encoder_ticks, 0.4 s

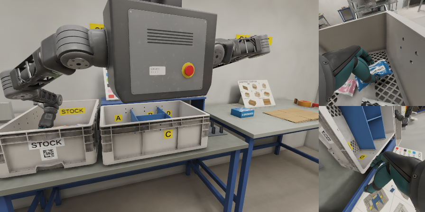R joints 17 99 -32 112 111 -36 -96, 496 -448 294, 59 -26 -76, 8 96 -27, 70, tips 15 4 125, 24 89 125, 6 90 126, -10 40 66. L joints 59 46 -79 60 72 -109 -155, 473 484 106, 0 34 -94, 100 7 3, 38, tips 16 -18 125, 21 -71 126, 4 -71 125, -13 -67 122. Torso joints 387. Base. Camera -525 239 497, 88 -41 -25, -42 -91 1
2237,3175,1685,3327,3312,1640,959,70,15,4,125,24,89,125,6,90,126,-10,40,66,2715,2573,1154,2729,2868,809,282,38,16,-18,125,21,-71,126,4,-71,125,-13,-67,122,387,0,0,2048

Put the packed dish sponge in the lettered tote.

2237,3176,1685,3327,3312,1640,959,70,15,4,125,24,90,126,6,90,126,-10,41,66,2755,2754,1197,3059,2869,842,400,23,16,-24,125,21,-69,125,4,-70,125,-13,-65,122,387,0,0,2048
